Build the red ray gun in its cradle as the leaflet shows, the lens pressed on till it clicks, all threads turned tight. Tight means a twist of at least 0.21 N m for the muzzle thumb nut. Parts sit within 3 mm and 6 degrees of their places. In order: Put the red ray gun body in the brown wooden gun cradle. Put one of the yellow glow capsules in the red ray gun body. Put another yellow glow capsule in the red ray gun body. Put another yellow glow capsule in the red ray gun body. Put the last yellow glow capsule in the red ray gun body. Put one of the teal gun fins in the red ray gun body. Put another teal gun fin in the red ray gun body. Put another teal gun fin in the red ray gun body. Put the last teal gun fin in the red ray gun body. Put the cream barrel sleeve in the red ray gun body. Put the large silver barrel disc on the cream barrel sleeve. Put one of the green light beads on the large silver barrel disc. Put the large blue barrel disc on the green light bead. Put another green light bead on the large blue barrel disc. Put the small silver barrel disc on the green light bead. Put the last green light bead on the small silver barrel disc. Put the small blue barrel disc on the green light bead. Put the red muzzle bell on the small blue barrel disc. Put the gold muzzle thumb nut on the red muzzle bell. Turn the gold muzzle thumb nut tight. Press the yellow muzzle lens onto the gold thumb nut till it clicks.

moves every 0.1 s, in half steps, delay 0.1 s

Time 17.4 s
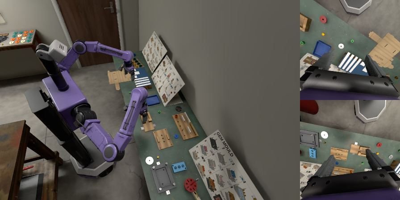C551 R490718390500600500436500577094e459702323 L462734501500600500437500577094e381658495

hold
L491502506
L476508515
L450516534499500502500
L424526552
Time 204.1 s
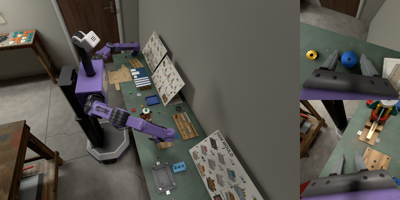C551 R511763376454582533558500581031e467670356 L456789667476581553591500541066e407720587

hold
L498500499500500500460
L500500500500500500460
L500500500500500500460
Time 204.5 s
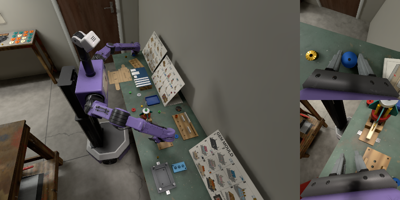C551 R511763376454582533558500581031e467670356 L456789667476581553591500541049e407720587

L500500500500500500490
L500500500500500500490
L500500500500500500490
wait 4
L501480496500502500500
L505460486500508500500
L511448455500524500500
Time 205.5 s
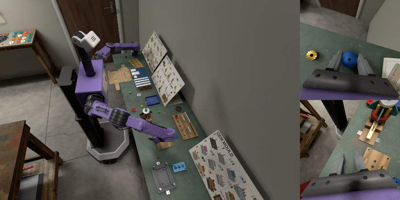C551 R511763376454582533558500581031e467670356 L456786666477581554592500540048e405718588

L520450420500540500500
L524452393499550502500
L529454382499554502500
L530456380497558501500
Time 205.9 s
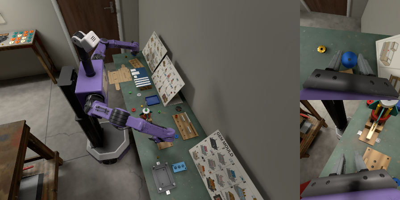C551 R511763376454582533558500581031e467670356 L460778652491581558599500516048e393710589

L531458379497558501500
L531458379497558501500e446454487
L531456379500558500500e454452486
L531456379500558500500
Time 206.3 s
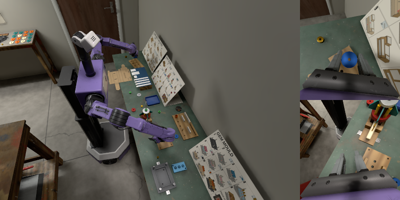C551 R511763376454582533558500581031e467670356 L465770630512581557598500480048e380701588

L531456376499558502500
L533454375497558501500
L532456374497558501500
L532456374498558499500
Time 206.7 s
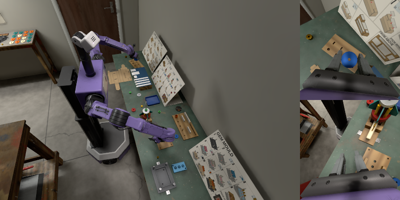C551 R511763376454582533558500581031e467670356 L471762607532581549584500446048e373695585

L529454375500558500500
L530454373500560500500e489492495
L530454373500560500500e498498499
L528456372498558499500e506502502
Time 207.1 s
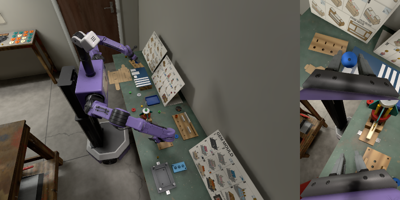C551 R511763376454582533558500581031e467670356 L476753584547581535558501419048e370693584

L528456372498558499500e513510506
L527454371498558499500
L527454371500560500500
L526454373500560500500
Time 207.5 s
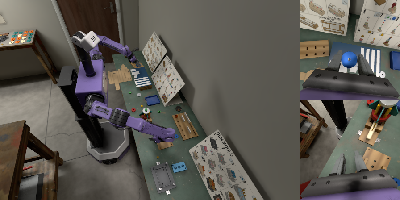C551 R511763376454582533558500581031e467670356 L481745560556581515526500403048e372695585

L524454371498560499500
L524454371497558501500
L524454369497558501500
L524454369500558500500
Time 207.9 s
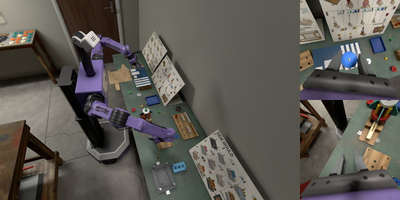C551 R511763376454583533558500581031e467670356 L485736533557581491484500401048e388703589

Re502500501 L522454370500558500500e618530500
L521454372498558499500e622522491
L520454374498558499500e624514480
L517456374498558499500e629516466
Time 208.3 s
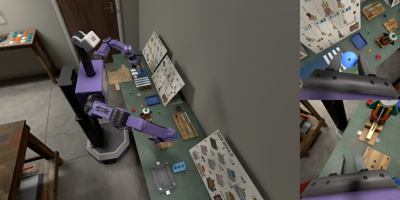C551 R511763376454583533558500581031e467670356 L489729512551582473453500412048e405708589

L516456373498554499500e630512455
L517466374498546499500
L520478374498534499500
L520494374498520499500e607496427
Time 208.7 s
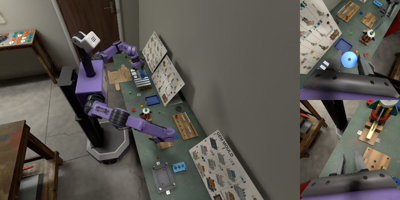C551 R511763376454583533558500581031e466671356 L492721489539582457427500432048e429710581

L522504375e599498422
L522512375e591496412
L523514376e583494409
L525514374e574492401
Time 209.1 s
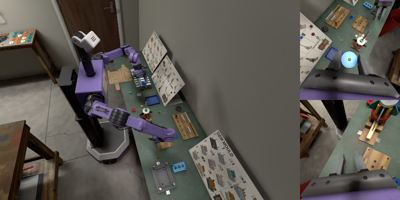C551 R511763376454583533558500581031e467670356 L496722462536582455422500437048e452708562

L522516378e564498401
R500498500 L521510386e552494405
L519514400e540496411
L516508419e528498430
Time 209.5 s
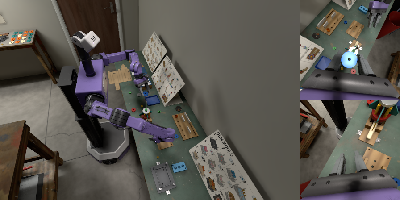C551 R511763376454582533558500581031e467670356 L500725441536582455422500437048e463707543

L514508437
L509504458
L506502473
L503500488
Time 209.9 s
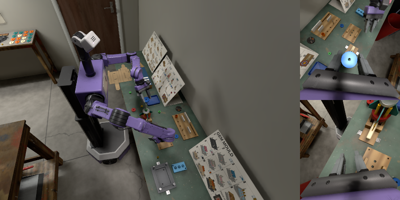C551 R511763376454582533558500581031e467670356 L502726431537581455423500437048e466706534

L502500497500500500500
L502500501
hold
hold
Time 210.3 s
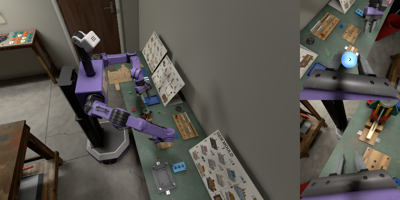C551 R511763376454582533558500581031e467670356 L502726430537581455422500437048e466706534

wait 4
L500500500
L500502500
L500504500
L500508500
L500510500
L500510500
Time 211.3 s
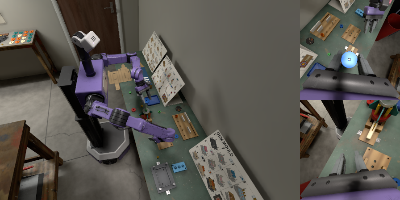C551 R511763376454582533558500581031e467670356 L502727430537581455422500437048e466706534

L497510501
hold
L500504500
hold
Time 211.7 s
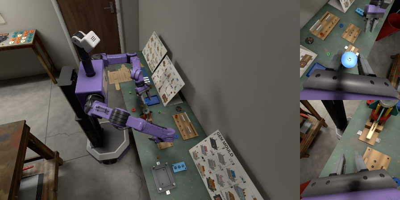C551 R511763376454582533558500581031e467670356 L502729430537581455422500437048e466707534

hold
hold
L499514502e499518502
L499534502
